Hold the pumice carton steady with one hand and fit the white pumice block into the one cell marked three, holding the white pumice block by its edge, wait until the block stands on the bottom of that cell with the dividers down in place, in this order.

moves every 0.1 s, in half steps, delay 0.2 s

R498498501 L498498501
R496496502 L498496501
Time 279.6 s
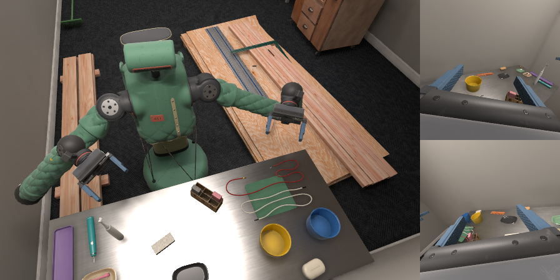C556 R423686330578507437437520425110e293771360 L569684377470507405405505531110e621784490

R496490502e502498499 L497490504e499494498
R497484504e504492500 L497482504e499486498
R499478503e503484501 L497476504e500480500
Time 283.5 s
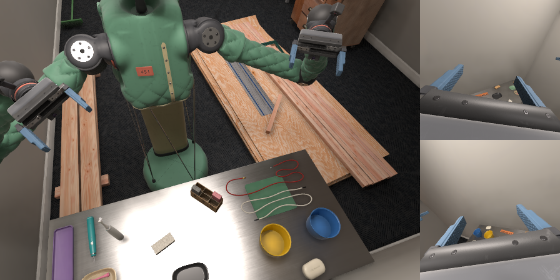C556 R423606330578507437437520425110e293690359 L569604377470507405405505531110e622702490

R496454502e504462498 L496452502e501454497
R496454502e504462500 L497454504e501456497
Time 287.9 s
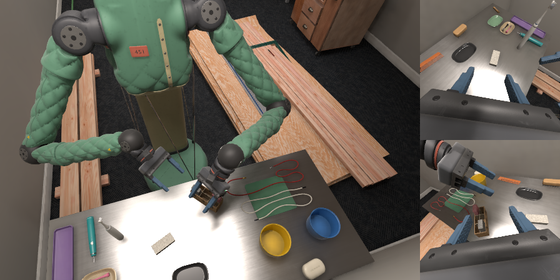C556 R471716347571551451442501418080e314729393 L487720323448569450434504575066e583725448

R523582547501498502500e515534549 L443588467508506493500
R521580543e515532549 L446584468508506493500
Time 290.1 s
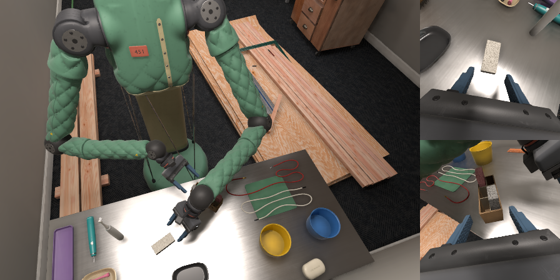C556 R485754357570553451443500418080e326744411 L464758309448577462440500580066e561734434

R518522490 L495516498
R513514495 L495510498
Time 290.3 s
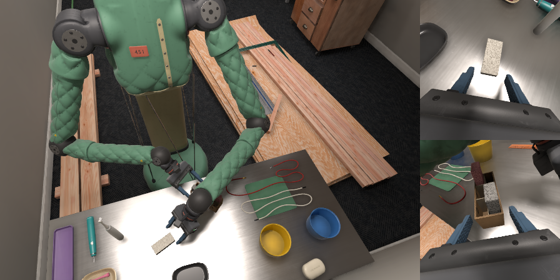C556 R488759355570553452443500418080e329745410 L463761308448576462440500580066e560735434

hold
R503500501
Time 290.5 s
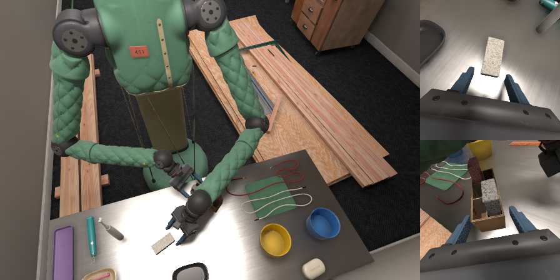C556 R490761354570553452443500418080e330746410 L463763307448577462440500580066e559736434

hold
hold
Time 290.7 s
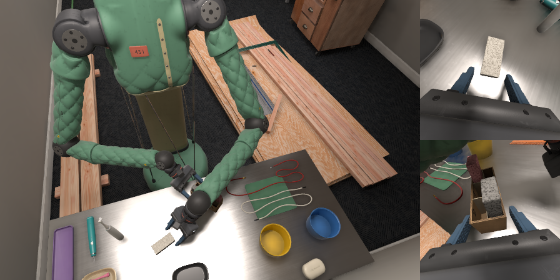C556 R491762353570553452443500418080e331746410 L463764307448576461440500580066e559736434

R501496502500500500469 L501498502500500500460
L499498503500500500460
L499498503500500500460
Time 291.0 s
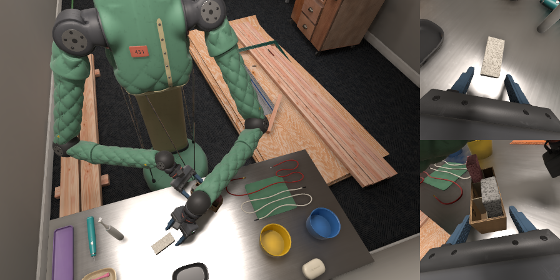C556 R491762353570553452443500418072e331746410 L463764307448577462440500580065e559736434

L499496503500500500460
L501496502500500500490
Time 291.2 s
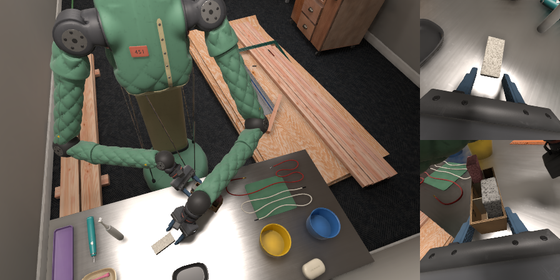C556 R491762353570553452443500418053e331746410 L463764307448577462440500580040e559736434

L501496502499500498490
R499498503498500501495 L501496502499502498490
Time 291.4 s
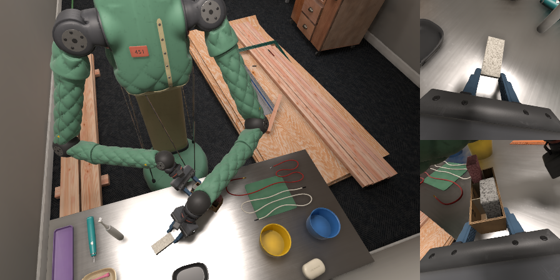C556 R491762353570553452443500418053e331746410 L463764307448577462440500580039e559736434

L499490503494508494500
L502484504490516490500
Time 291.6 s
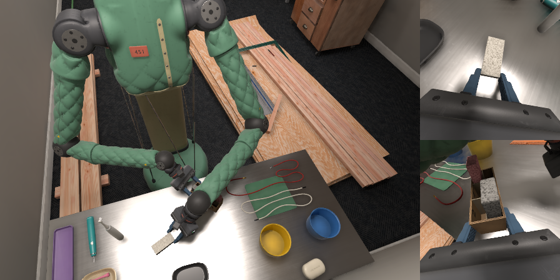C556 R491762353570553452443500418053e331746410 L463764307449577462441501580039e559735433

R501498502500500500500 L504476503485522485500
L505472504481526483500
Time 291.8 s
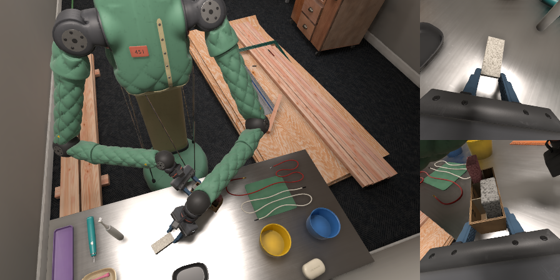C556 R491762353570553452443500418053e331746410 L463762307450577462445506583039e561734432

L506470506480528481500
L507470505480528479500
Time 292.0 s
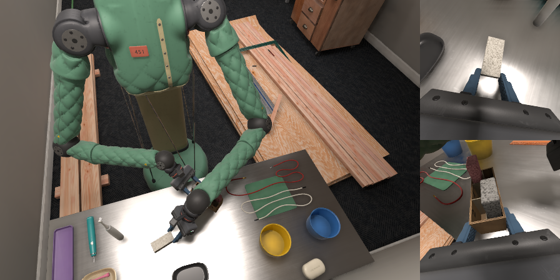C556 R491762353570553452443500418053e331746410 L463760307451578461454514587039e563731430

L506470506480526481500
L508470507480528481500e521476484
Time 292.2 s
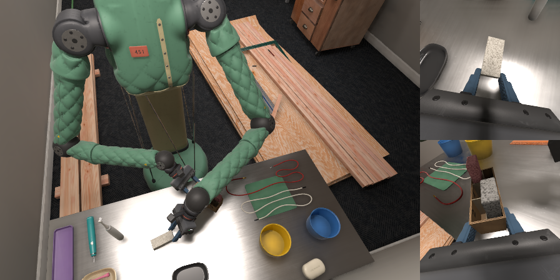C556 R491762353570553452443500418053e331746410 L464757308453579460464524590039e566728429

L509470509482528480500
L510468510482528480500
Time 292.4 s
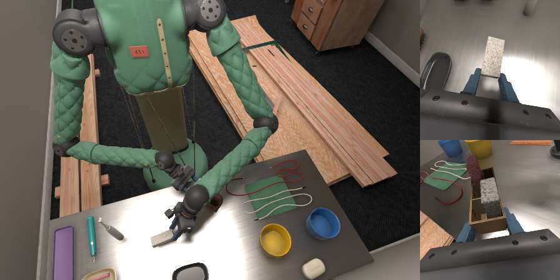C556 R491762353570553452443500418053e331746410 L465753308455579459479535591039e569726428

L512468509480526481500
L513468511480526481500
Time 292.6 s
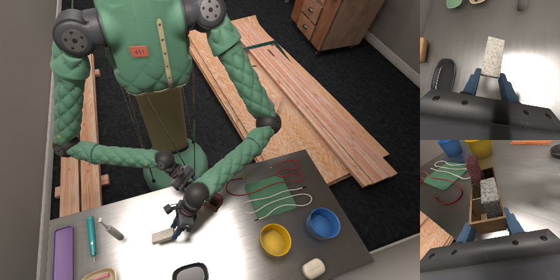C556 R491762353570553452443500418053e331746410 L466750309457580458490542590039e572723426

L511468512480528481500
L514468513482528480500
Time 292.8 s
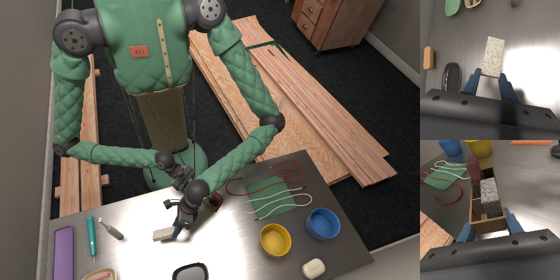C556 R491762353570553452443500418053e331746410 L467748310458580457499547588039e575719425

L516468512482528480500
R498498501 L515468515480526481500
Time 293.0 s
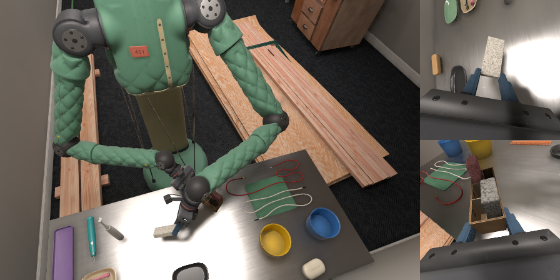C556 R491762353570553452443500418053e331746410 L469745311459580456512553584039e579716425

L518468515480528481500
L516470516480528481500
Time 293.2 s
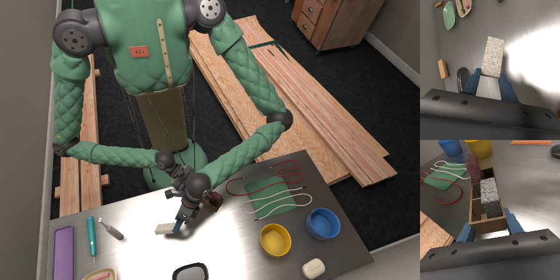C556 R491762353570553452443500418053e331746410 L470742312461579454524557578039e582712424

L518468515480526481500
L515468519482526480500
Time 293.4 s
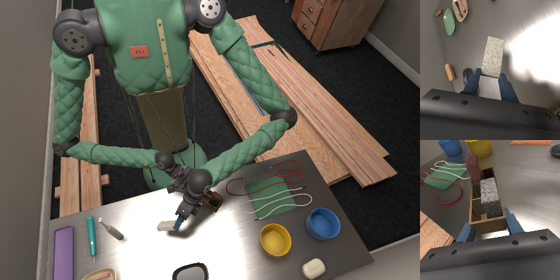C556 R491762353570553452443500418053e331746410 L472739314461579452536561571039e586709424

L520468519482528480500
L518470520480528481500
